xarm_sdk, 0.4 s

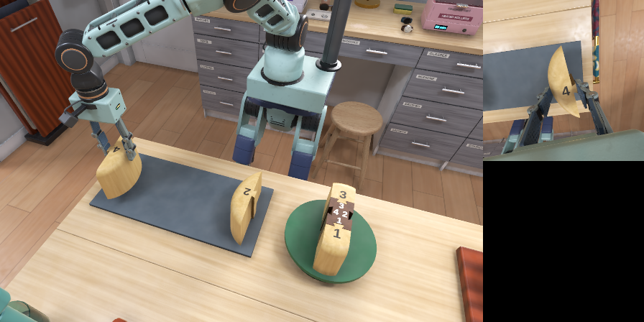R 540 -297 142, 0 0 -100, 19 -98 0, 55. Base. Camera 933 223 715, -62 -26 -74, -38 92 0
arm.set_servo_cartesian([539.8, -296.6, 142.0, 179.8, -0.2, 11.0])
arm.set_gripper_position(340)
base.move(0.0, 0.0, 0.0)

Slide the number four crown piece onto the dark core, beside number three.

arm.set_servo_cartesian([537.2, -203.0, 190.1, 180.2, 0.0, 41.1])
arm.set_gripper_position(282)
base.move(0.0, -0.1, 0.0)
